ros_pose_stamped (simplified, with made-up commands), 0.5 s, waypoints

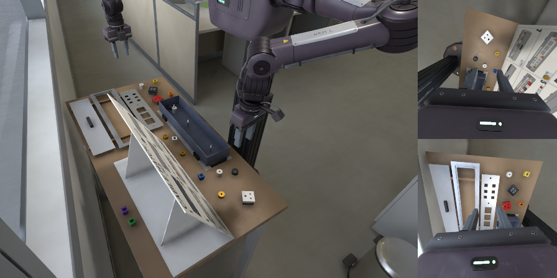R 343 -457 267, -1 0 -100, -100 0 1, 42. L 337 294 271, 1 0 -100, 100 0 1, 44. Base. Camera 849 637 830, -52 -51 -69, -73 68 6
right_pose: {position: {x: 0.3428, y: -0.4572, z: 0.2667}, orientation: {x: 0.706, y: -0.709, z: -0.004, w: 0.003}}
right_gripper: {position: 0.0417}
left_pose: {position: {x: 0.3370, y: 0.2941, z: 0.2709}, orientation: {x: 0.706, y: 0.708, z: 0.002, w: 0.003}}
left_gripper: {position: 0.0441}
base: {forward: 0.0000, left: 0.0000, turn_left: 0.000}

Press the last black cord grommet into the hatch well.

right_pose: {position: {x: 0.3470, y: -0.4556, z: 0.2667}, orientation: {x: 0.706, y: -0.708, z: -0.004, w: 0.003}}
left_pose: {position: {x: 0.3384, y: 0.2956, z: 0.2689}, orientation: {x: 0.704, y: 0.710, z: 0.001, w: 0.002}}
base: {forward: -0.1014, left: 0.0085, turn_left: -0.156}
